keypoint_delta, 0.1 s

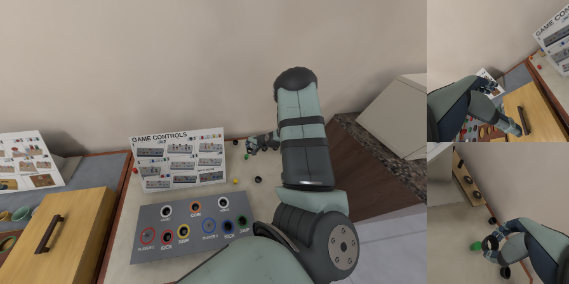R 201 612 473, 0 100 0, -37 0 93, 28, tips 13 19 104, 20 59 105, 5 58 105, -8 36 46. L -477 323 92, -1 100 0, 50 1 -87, 81, tips 13 10 103, 18 -89 104, 3 -89 105, -11 -90 102. Base. Head -30 49. Camera 1519, 0 76 65, 100 0 0

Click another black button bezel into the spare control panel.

R465489457499499515500499484t502520495i499490498m500492497r500500500 L500500500 B500500500
